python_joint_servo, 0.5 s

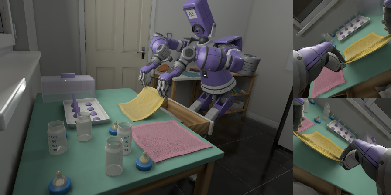R joints 131 2 -107 80 -115 68 -94, 598 101 902, 0 0 -100, 100 1 0, 2, tips 17 43 122, 20 60 125, 4 59 125, -13 55 122. L joints 103 61 -70 100 59 -66 41, 600 293 902, 0 0 -100, -100 -1 0, 1, tips 16 -43 122, 20 -60 126, 5 -57 125, -12 -52 122. Torso joints 356. Base. Camera 1076 985 1142, -46 -84 -30, -89 46 7
right.servo_j([2.293, 0.041, -1.875, 1.388, -2.011, 1.190, -1.646])
right.gripper.move(0.002)
right.move_thumb(0.017, 0.043, 0.122)
right.move_index(0.020, 0.060, 0.125)
right.move_middle(0.004, 0.059, 0.125)
right.move_ring(-0.013, 0.055, 0.122)
left.servo_j([1.802, 1.071, -1.217, 1.737, 1.029, -1.156, 0.714])
left.gripper.move(0.001)
left.move_thumb(0.016, -0.043, 0.122)
left.move_index(0.020, -0.060, 0.126)
left.move_middle(0.005, -0.057, 0.125)
left.move_ring(-0.012, -0.052, 0.122)
torso.move(0.356)
base.move(0.000, 0.000, 0.000)

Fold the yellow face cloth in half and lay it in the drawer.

right.servo_j([2.313, 0.047, -1.858, 1.394, -1.983, 1.209, -1.664])
right.gripper.move(0.000)
right.move_thumb(0.019, 0.065, 0.111)
right.move_index(0.020, 0.043, 0.118)
right.move_middle(0.005, 0.051, 0.122)
left.servo_j([1.821, 1.076, -1.203, 1.750, 1.046, -1.186, 0.710])
left.gripper.move(0.000)
left.move_thumb(0.019, -0.066, 0.110)
left.move_index(0.020, -0.041, 0.118)
left.move_middle(0.005, -0.048, 0.121)
left.move_ring(-0.012, -0.053, 0.122)
